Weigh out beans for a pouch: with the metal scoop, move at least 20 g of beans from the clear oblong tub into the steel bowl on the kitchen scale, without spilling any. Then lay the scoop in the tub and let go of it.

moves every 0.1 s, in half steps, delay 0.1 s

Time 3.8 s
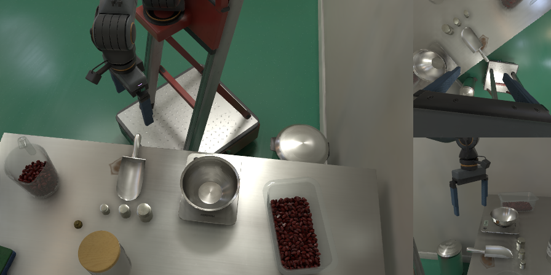C559 R449744419500600499439500579128e458656524

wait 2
R500502500e500494498
Re502486496
Re504478496
Re504474494
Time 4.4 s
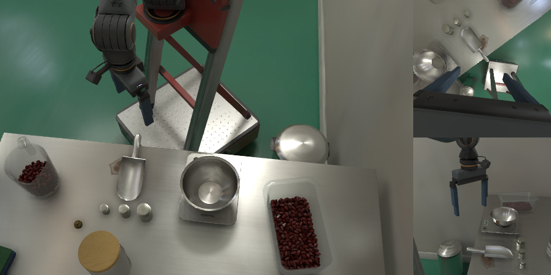C559 R449744419500600499439500579128e458655523

Re504470494
Re504466492
Re506464490
Re506464490
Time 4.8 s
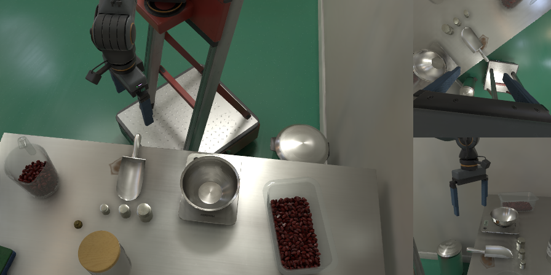C559 R449744419500600499439500579128e459648522

Re506466490
Re504468492
Re504472492
R500498502e504476494
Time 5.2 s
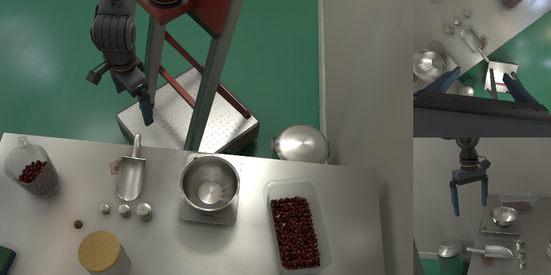C559 R449744419500600499439500579128e460641519

Re502480496
hold
hold
hold
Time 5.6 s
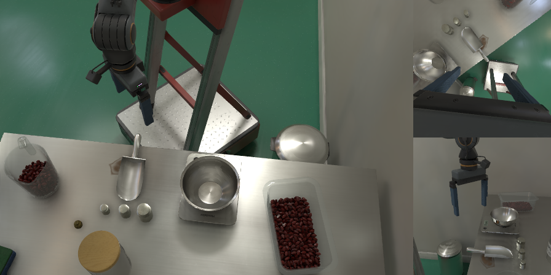C559 R449744419500600499439500579128e461637518

hold
hold
R498504498500496502460
R498510498500488504460
R494522496500478506460
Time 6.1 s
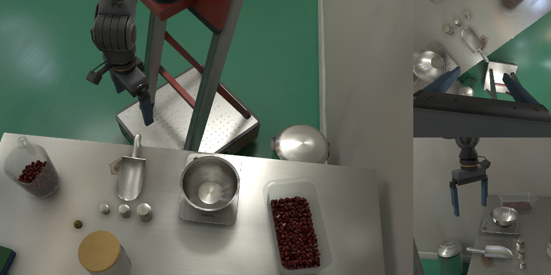C559 R449744419499600499437500578128e461637518

R492532492498470510500
R488542488496462514460
R486544484494456514460
R480548480494454514460
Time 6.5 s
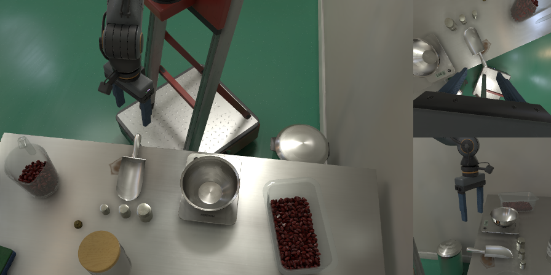C559 R447752417491600496420495560082e462638516

R480550478494454514473
R486556482492454514500
R490564488490456514500
R498568496490460512500
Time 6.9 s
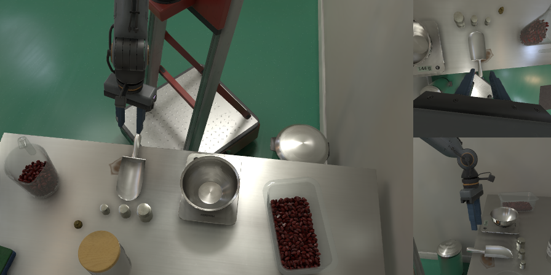C559 R443764413484598487405488530044e462640512

R504564502492466510500
R506548506494474506500
R506532504496484504500
R502514504
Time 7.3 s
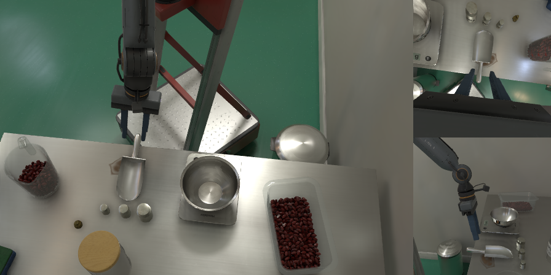C559 R444776413481596478402483508044e462641510

R500504502498498500500
hold
R500500500
hold
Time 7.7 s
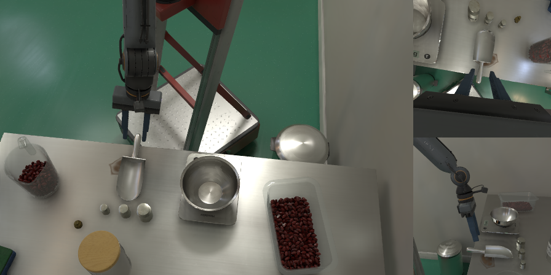C559 R444777413481596477402483507044e462641510

R500506498
R498516494502502500500
R496530492
R494542490502502498500
R494548488502502498500
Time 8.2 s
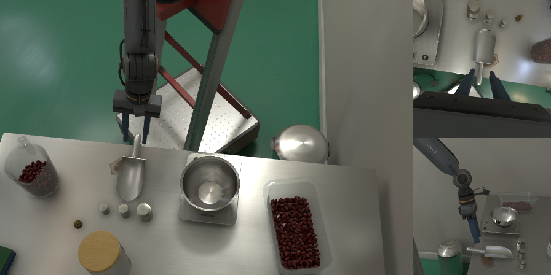C559 R444781412481596478402482507044e462642506

R494550486502502498500
R494546488
R492542492500502500500
R494534494
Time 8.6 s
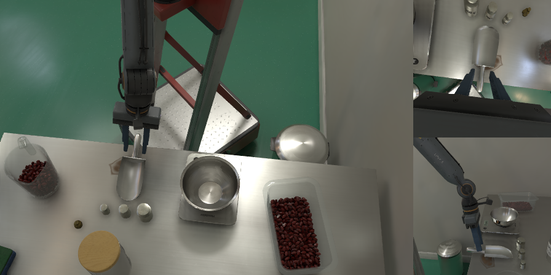C559 R442791410482596480402484508044e461648498

R494528494500500500500
R496518496
R498510496
R500504498
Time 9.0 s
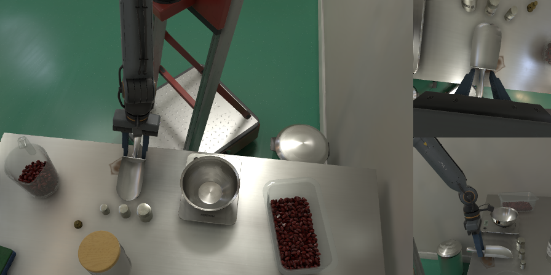C559 R441797408482596480402484509044e460651493

hold
hold
hold
R498500502500500500460
R498500502500500500460
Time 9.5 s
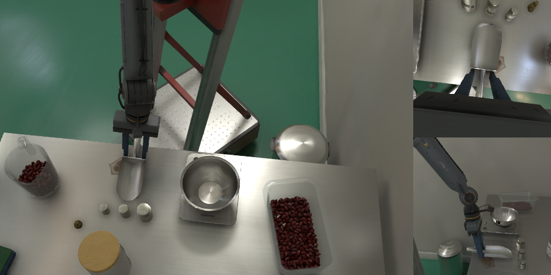C559 R441798408482596480402484509044e460651493

R500500500500500500460
hold
R500500500500500500466
hold
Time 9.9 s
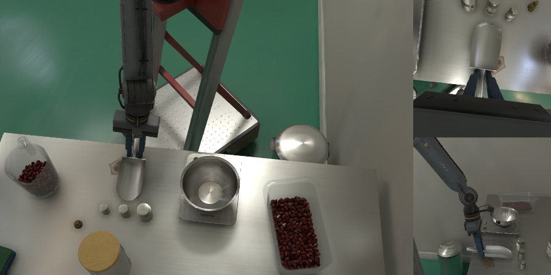C559 R441798408482596480402484509017e460651493

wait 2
R500492498
R500480496
R500458490
R500436484500498500500
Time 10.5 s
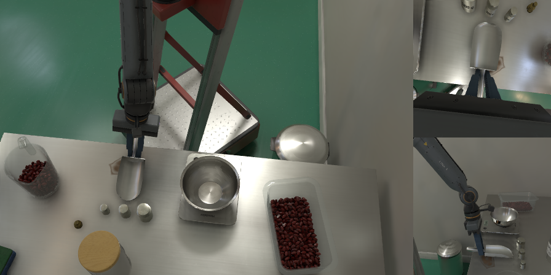C559 R441796408482596480402484509016e460651494

R506422478502492502500
R516418472506484504500
R528426464510474506500
R538436458514462508500
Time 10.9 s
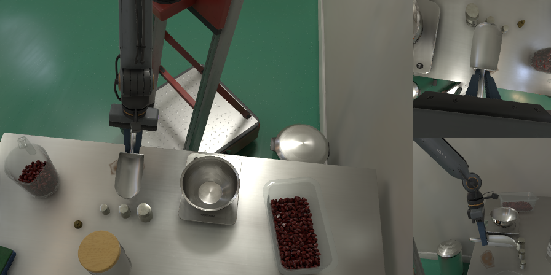C559 R443781403482596481402482503016e461647499

R544448452516456512500
R548452444514452514500
R552456438512452514500
R554454436512452514500
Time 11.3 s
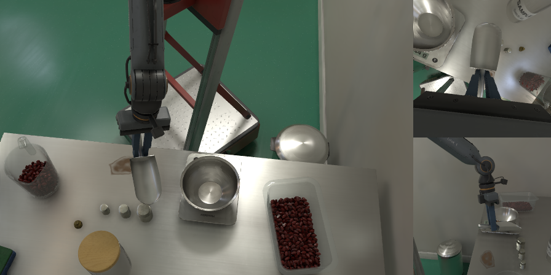C559 R452769393479597486408476470016e466649496

R556456430512450516500
R558456426510450518500
R560458424506452518500
R560456426504452518500
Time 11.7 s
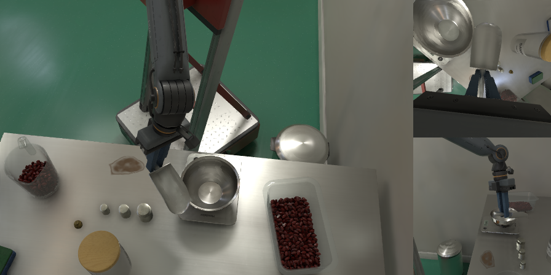C559 R464759379473595486428470437016e473656487

R560460430504452520500
R558464434504450520500
R558468440504450520500
R556468446502452520500
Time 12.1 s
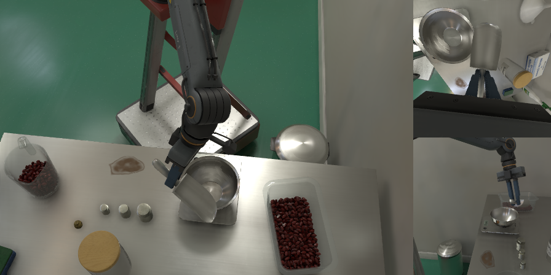C559 R477751364465591479460465415016e481664480

R560470448500452522500
R564472450500452522500
R570470450498452522500
R574470452496452520500
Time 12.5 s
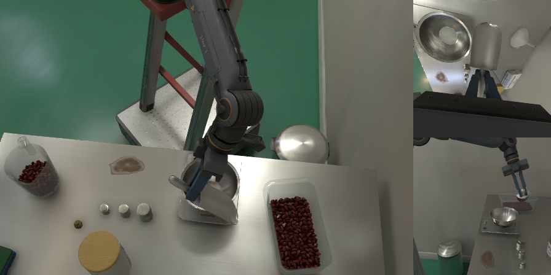C559 R490744352460586468499464407016e489671476

R578472452494450520500
R580474456494450520500
R586474458492452520500
R590472462490452518500
